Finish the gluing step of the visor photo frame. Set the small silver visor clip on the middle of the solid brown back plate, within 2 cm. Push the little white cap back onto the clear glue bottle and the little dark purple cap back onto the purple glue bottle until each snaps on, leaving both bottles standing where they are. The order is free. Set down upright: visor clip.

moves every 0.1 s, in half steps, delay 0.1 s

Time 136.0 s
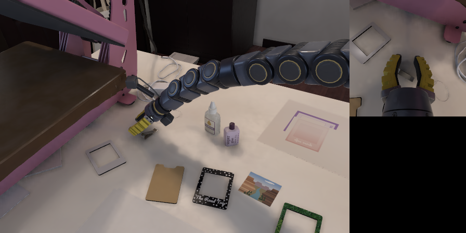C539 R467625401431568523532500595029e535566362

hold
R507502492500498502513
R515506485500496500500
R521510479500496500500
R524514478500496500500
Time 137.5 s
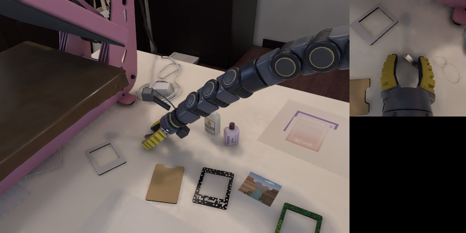C539 R477628391431568525534500594044e544563361

R532502476500518500500
R532502474500518498500
R528502478500516498500
R523504482500512500500
R517504487500508500500
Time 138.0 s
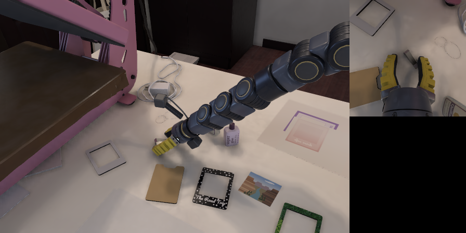C539 R484628385436568537550500587044e548560352

R511502491e495490486
R504496494
R496488498498494496500
R492480501498486496500
R494480502496478494500
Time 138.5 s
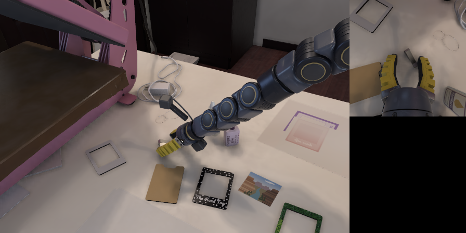C539 R486627383438568538552500585044e547557350

R496486502495470492500
R494492498495462490500
R498496500495460488500
R498498498495458488500
R498496500497458488500
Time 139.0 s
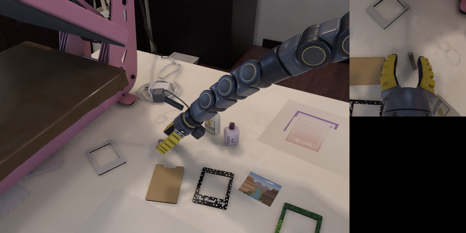C539 R485624383436575517525500597044e551555357

R498498498499458486500
R496498498499456486500
R496498498499456488484
R498498500501458488500
R500500500503458486500
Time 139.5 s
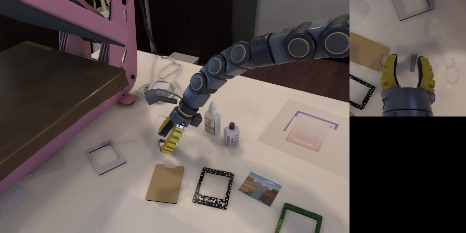C539 R485623383444583492485500599044e549558366

R498500500503460488500e471516510
R498498500503464490500e468508506
R498496498503474492500e474504500
R498498498502484496500e482504499
R498500500500492498500e488500499
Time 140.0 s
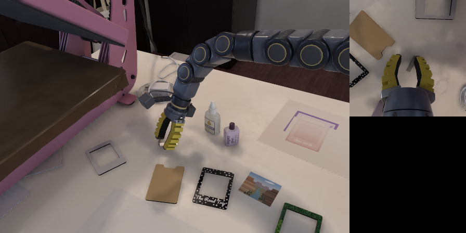C539 R485623383459588478453500588030e543561368

R500500502500496498500e492498499
hold
hold
hold
R498502502500504500500
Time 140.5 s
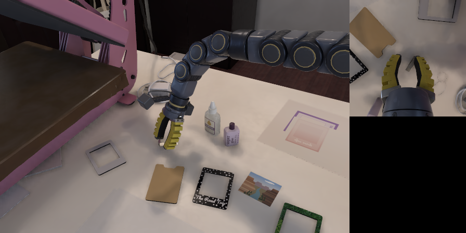C539 R485623383461589477449500586030e541561368

R498502504500510500500
R495500508500522500500
R493500512502532500500
R493500512502538500500
R493500512500540500500
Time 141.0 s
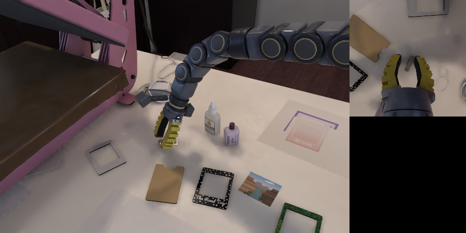C539 R483623385457589485466500594030e540558367

R495502510500536500500
R493504510500526500500
R496516504500512500500
R498524502
R500522502
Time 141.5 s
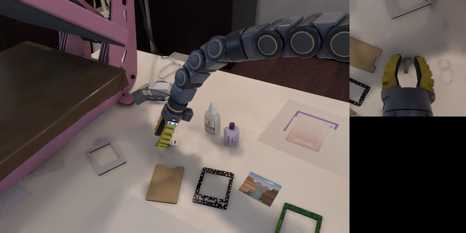C539 R482626387455589495489500599030e538555364

R500514500500500500470
R500508500
hold
hold
R502504498
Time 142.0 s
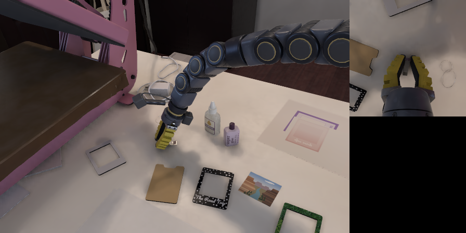C539 R482628388454589495489500599007e538558365

R502496498
R502486496
R500476494
R501472484
R501478462
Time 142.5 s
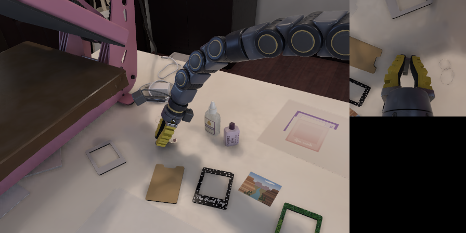C539 R482624386455589495489500599006e538554364

R504488440
R505492426
R506496414500500498500
R506496418e490474435
R507498428
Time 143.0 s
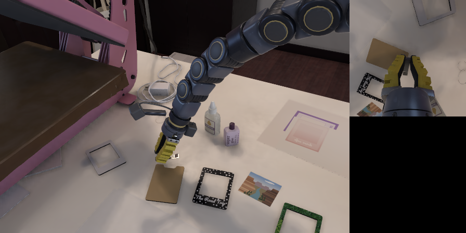C539 R483621367455589495488500599006e535543353

R506504448500500500500
R502508468
R499506484
hold
hold
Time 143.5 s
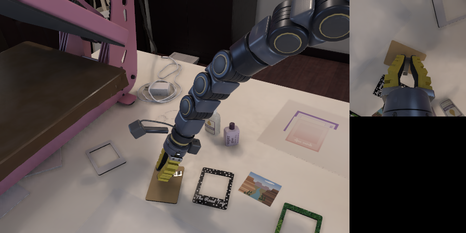C539 R483622357455589495488500599006e534541343

hold
R490504495
R481508491
R483516491
R488522493
R494522496
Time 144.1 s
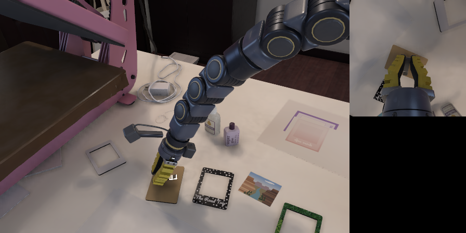C539 R481624356455589495488500599006e532543343

R500516498500500500522
hold
hold
hold
R500500500
